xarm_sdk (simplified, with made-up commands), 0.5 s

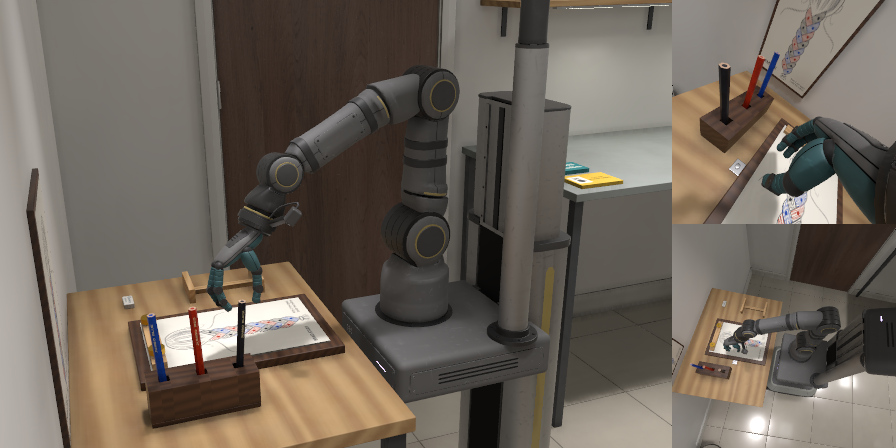R 418 99 116, -10 21 -97, 99 -1 -10, 34, tips 13 16 104, 18 62 105, 3 63 105. Base. Camera 639 1172 613, -32 -89 -32, -94 34 -1
arm.set_servo_cartesian([417.9, 99.1, 115.7, -174.0, -12.1, 88.4])
arm.set_gripper_position(361)
arm.move_thumb(13.0, 15.8, 104.5)
arm.move_index(17.8, 62.4, 105.4)
arm.move_middle(3.4, 62.8, 105.5)
base.move(0.0, 0.0, 0.0)

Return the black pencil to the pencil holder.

finish()
